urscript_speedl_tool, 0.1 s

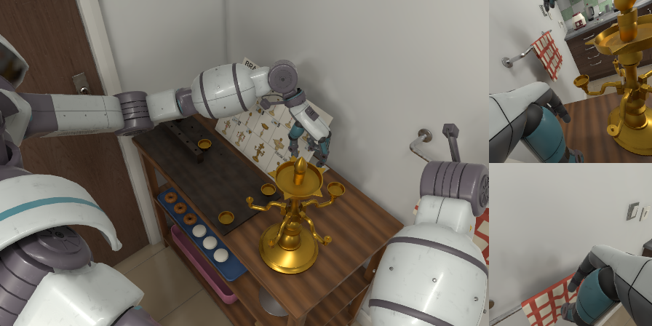R 465 675 540, 9 81 58, 99 0 -16, 11, tips 21 36 153, 23 81 155, 8 54 92. L 188 903 848, -3 99 -12, -85 4 52, 37, tips 21 -19 153, 21 -97 155, 9 -55 93. Base. Camera 1117, 0 74 67, 100 0 0

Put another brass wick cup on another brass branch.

speedl(in_tool([0.000, 0.000, 0.000, 0.00, 0.00, 0.00]), a=5) # right
rq_move(232) # right
set_thumb([0.000, 0.000, 0.000]) # right
set_index([0.000, 0.000, 0.000]) # right
set_middle([0.000, 0.000, 0.000]) # right
speedl(in_tool([0.000, 0.167, 0.173, -0.02, -0.21, 0.58]), a=5) # left
rq_move(173) # left
set_thumb([0.000, 0.000, 0.000]) # left
set_index([0.000, 0.000, 0.000]) # left
set_middle([0.000, 0.000, 0.000]) # left
set_base([0.000, 0.000, 0.00])
